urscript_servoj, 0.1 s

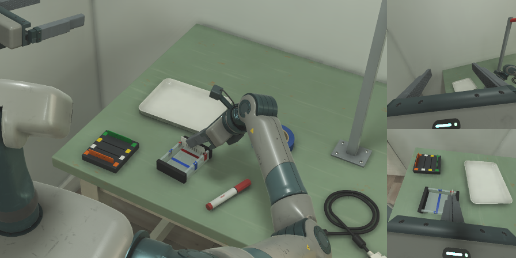R joints 50 19 -40 78 -111 75 -37, 745 -26 52, 21 64 -74, 95 -31 1, 0. L joints 59 60 -32 138 45 -66 -133, 632 249 441, 91 -36 -19, -37 -93 0, 128. Torso joints 736. Camera -416 -389 1148, 72 22 -66, 31 -95 2
servoj([0.8759, 0.3250, -0.6900, 1.3696, -1.9440, 1.3018, -0.6529]) # right
rq_move(254) # right
servoj([1.0380, 1.0467, -0.5499, 2.4007, 0.7867, -1.1469, -2.3164]) # left
rq_move(0) # left
set_torso([0.736])

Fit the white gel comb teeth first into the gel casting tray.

servoj([0.8746, 0.3261, -0.6900, 1.3723, -1.9442, 1.3016, -0.6519]) # right
rq_move(255) # right
